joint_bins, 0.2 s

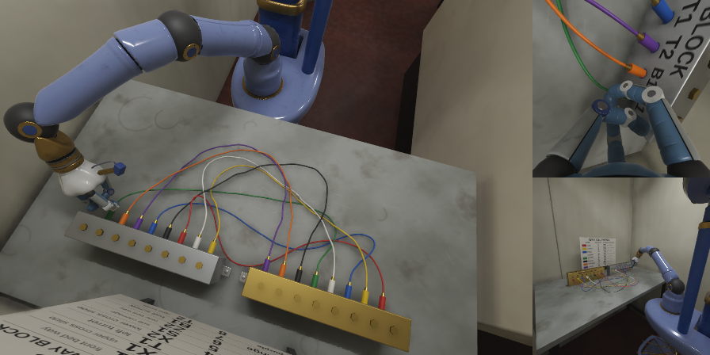R joints 22 49 -15 51 39 73 -36, 682 -214 61, 38 29 -88, 92 -12 37, 23, tips 0 28 100, 6 -14 136, -5 -14 135. Torso joints 397. Base. Camera 701 199 676, -34 -9 -94, -30 96 2

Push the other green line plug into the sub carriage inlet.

128 117 128 148 128 122 121 0 128 102 153 140 135 126 116 134 126 128 128 128 128
